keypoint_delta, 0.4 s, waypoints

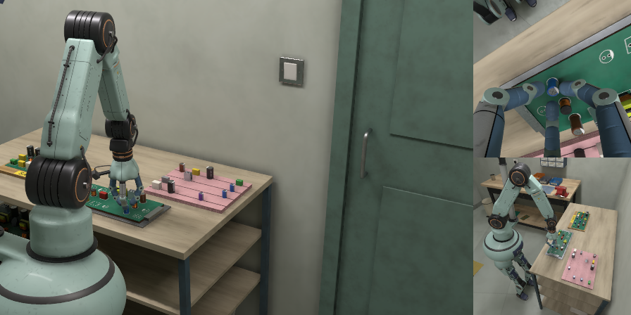R -334 865 1627, 0 100 -1, -3 1 100, 22, tips 0 -19 146, 16 10 146, -16 10 146. Base. Camera 918, 0 40 92, 100 -1 0

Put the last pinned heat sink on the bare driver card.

R531456543500499496499499505t500498500i502501500m497501500
